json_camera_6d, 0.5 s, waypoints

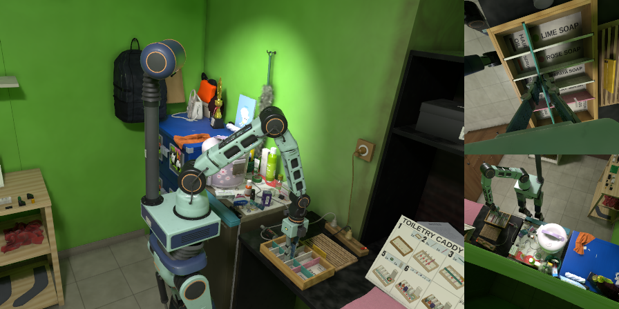R 247 433 1479, -8 92 37, 83 -15 54, 12. Base. Camera 920, 8 -92 -38
{"arm": {"position": [0.247, 0.433, 1.479], "rotation": [-0.552, -0.350, 0.757, 0.830, -0.149, 0.537], "gripper": 0.012}, "base": [0.000, 0.000, 0.000]}

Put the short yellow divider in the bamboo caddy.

{"arm": {"position": [0.271, 0.394, 1.472], "rotation": [-0.552, -0.350, 0.757, 0.830, -0.149, 0.537], "gripper": 0.012}, "base": [0.000, 0.000, 0.000]}
